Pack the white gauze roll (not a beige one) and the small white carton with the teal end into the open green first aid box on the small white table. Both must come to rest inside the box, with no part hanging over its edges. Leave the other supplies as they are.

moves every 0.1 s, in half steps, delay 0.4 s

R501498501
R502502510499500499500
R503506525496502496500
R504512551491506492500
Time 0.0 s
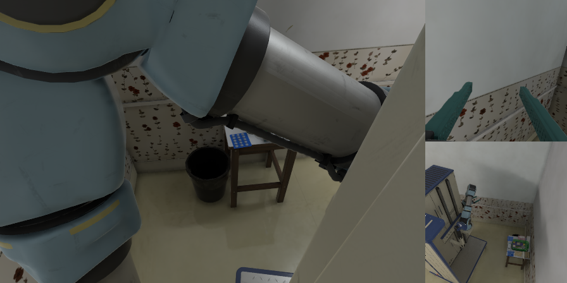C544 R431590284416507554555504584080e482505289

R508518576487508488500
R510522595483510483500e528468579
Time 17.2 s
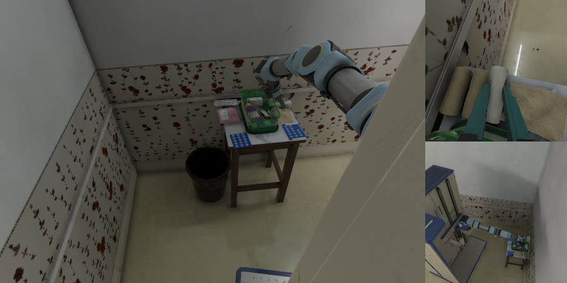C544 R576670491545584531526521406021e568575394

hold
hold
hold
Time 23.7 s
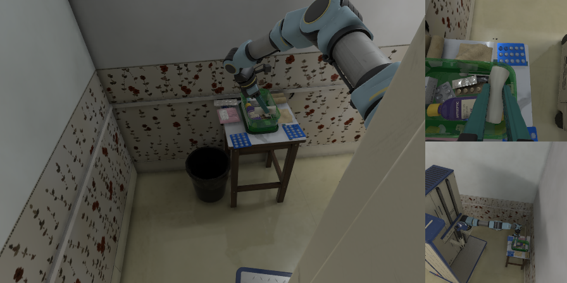C544 R550653456552586503507500400020e563550394

R499512499
hold
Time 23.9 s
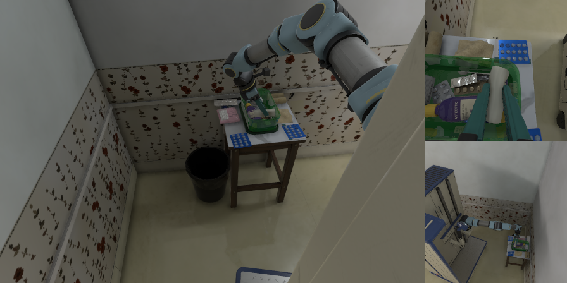C544 R550658457552586503507500400020e562554395

hold
hold
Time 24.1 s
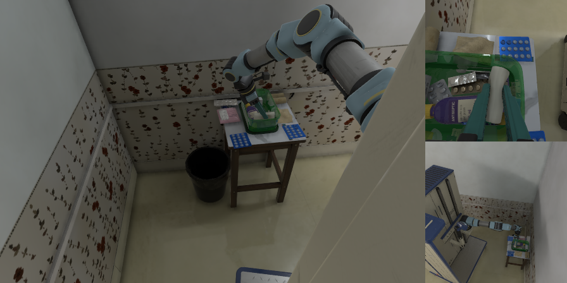C544 R550661457552586503507500400020e561556395

R501496499500502500513
hold
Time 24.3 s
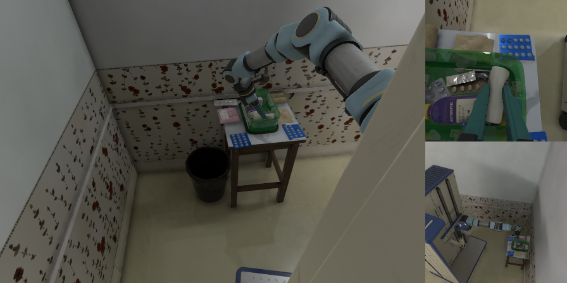C544 R550661457552586503507500400020e561556395

R500498500
hold
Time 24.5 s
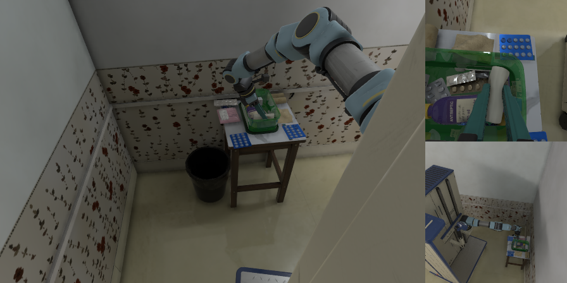C544 R550661457552586504507500400020e561556395

hold
hold
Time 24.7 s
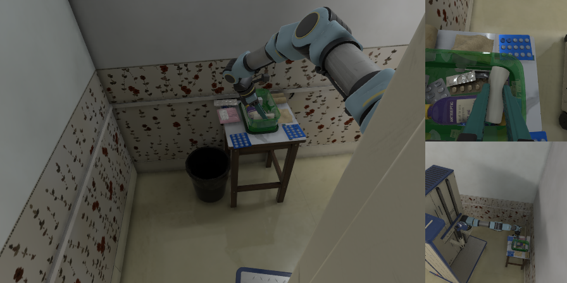C544 R550661457552586503506500400030e561556395

hold
hold
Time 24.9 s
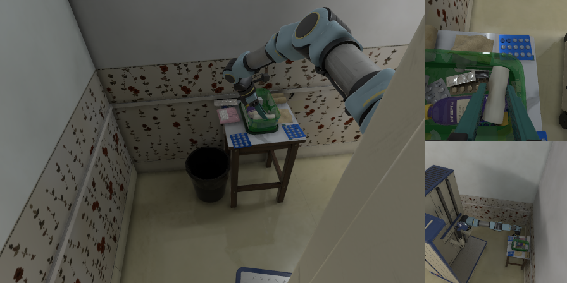C544 R550661457552586503506500400033e561556395

hold
hold
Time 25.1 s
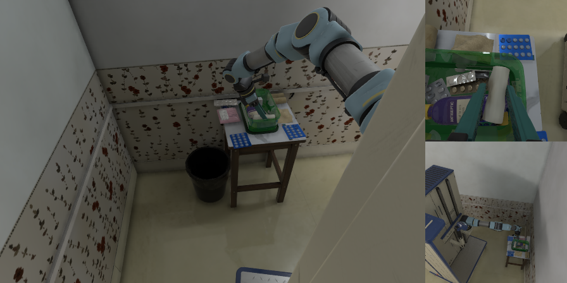C544 R550661457552586503506500400033e561556395

hold
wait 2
R500486500
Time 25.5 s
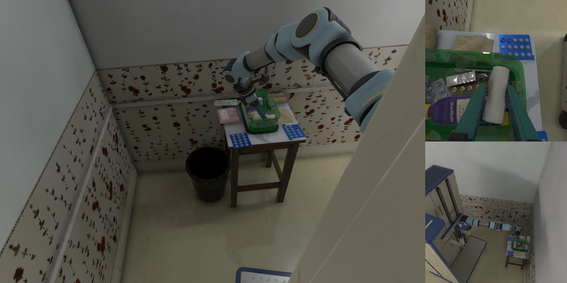C544 R550661457552586503506500400033e561556395

R500470500e513482498
R501450499
R500438494500500500540
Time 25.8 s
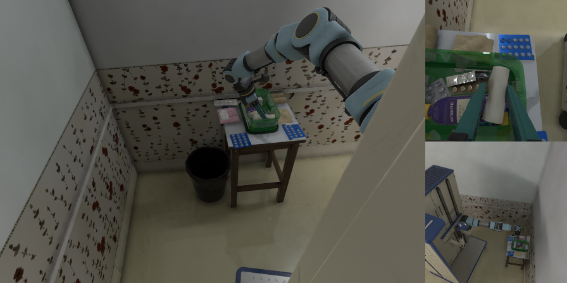C544 R550661457552586503506500400033e561556395

R493424487500500500540
R488420478500500500540
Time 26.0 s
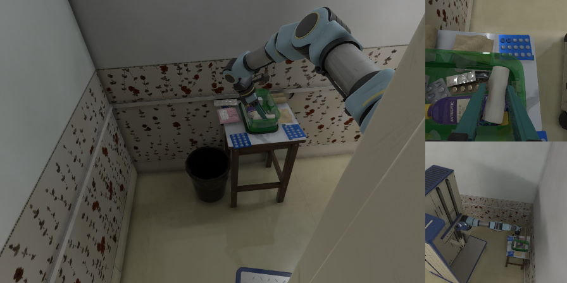C544 R550659457552586503506500400033e562554395

R486424471500500500533e512434487
R485434469e514448488
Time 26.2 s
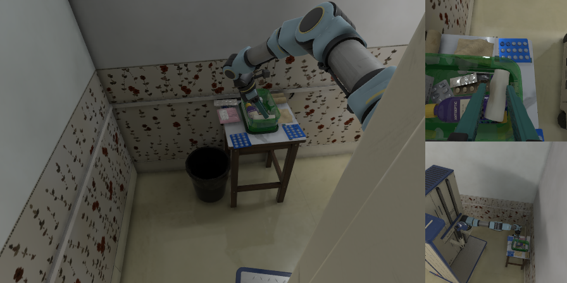C544 R550656457552586503506500400033e563552395

R488452475
R493468485
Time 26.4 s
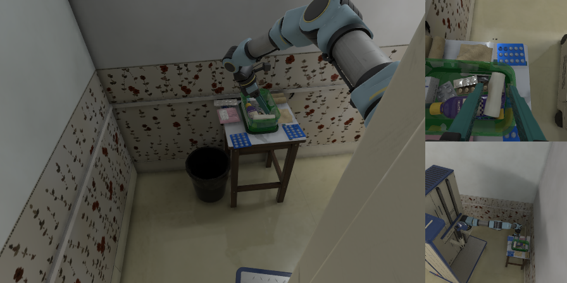C544 R549648456552586503507500400048e564546394

R497484492
hold
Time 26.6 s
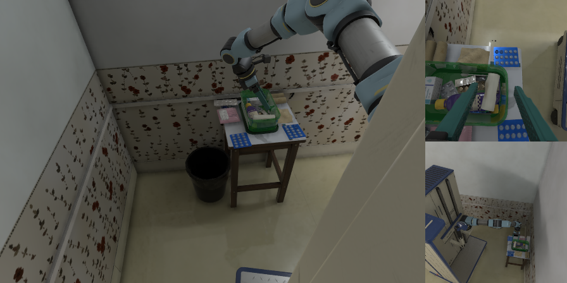C544 R547638452551586504507500400070e566535392

hold
R500498500
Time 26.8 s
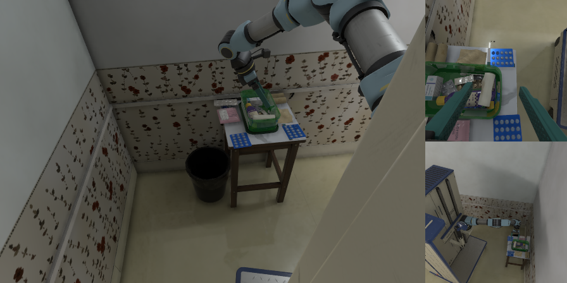C544 R546634450552586504507500400080e566534391

hold
hold
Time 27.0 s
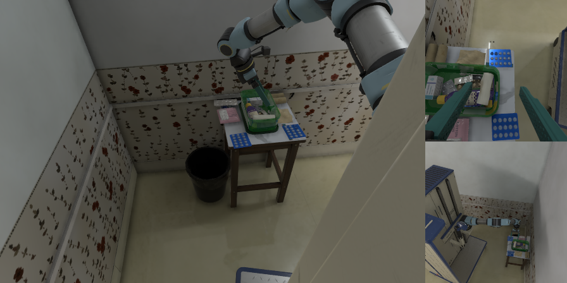C544 R546632449552586504507500400080e566532391

hold
hold
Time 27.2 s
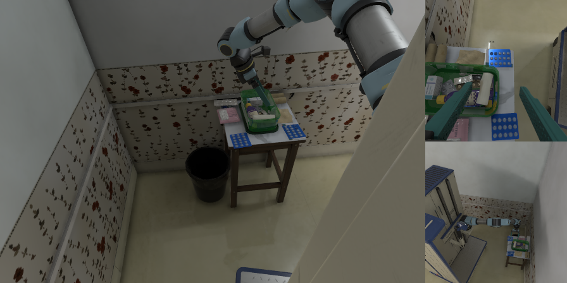C544 R546632449552586503507500400080e566532391

hold
hold
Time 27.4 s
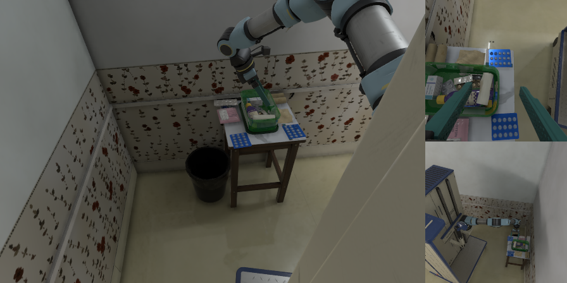C544 R546632449552586503507500400080e566532391

hold
hold
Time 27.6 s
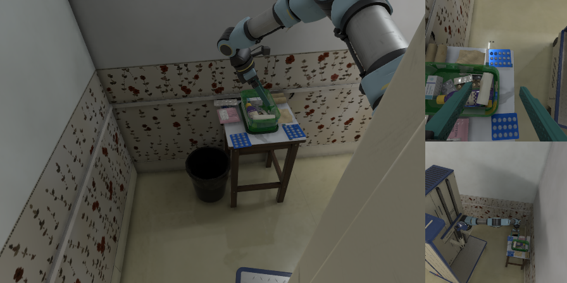C544 R546632449552586503507500400080e566532391

hold
hold
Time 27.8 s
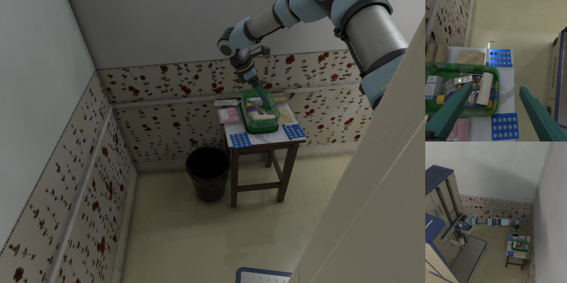C544 R546632449552586503507500400080e566532391

hold
hold
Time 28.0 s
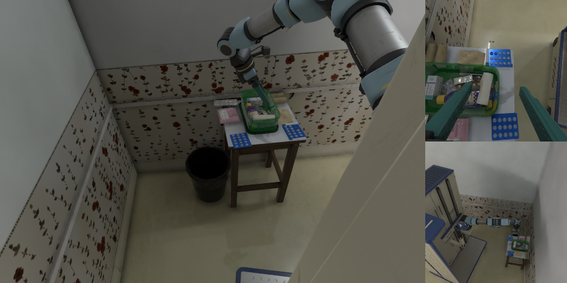C544 R546632449552586503507500400080e566532391

hold
hold
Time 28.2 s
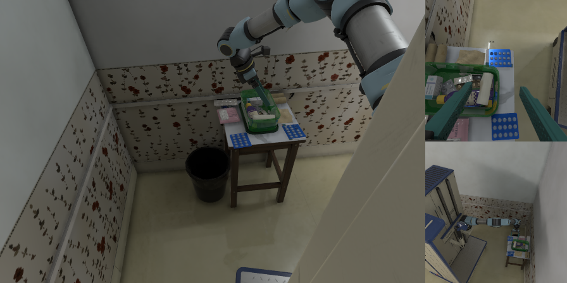C544 R546632449552586503507500400080e566532391

hold
hold
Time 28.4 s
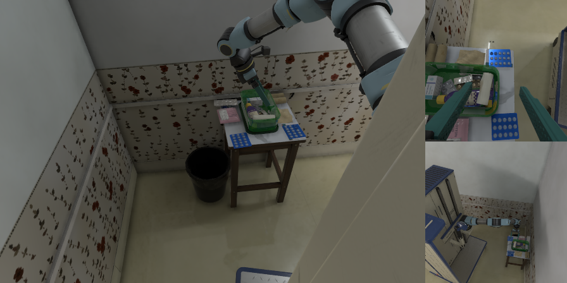C544 R546632449552586503507500400080e566532391

hold
hold
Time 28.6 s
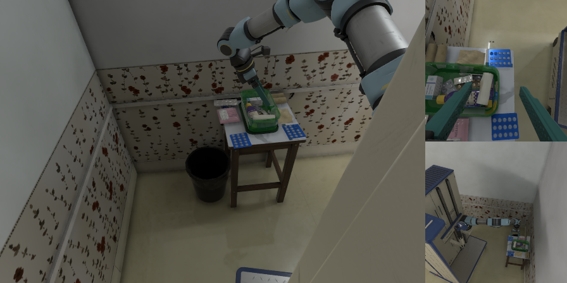C544 R546632449552586503507500400080e566532391

done
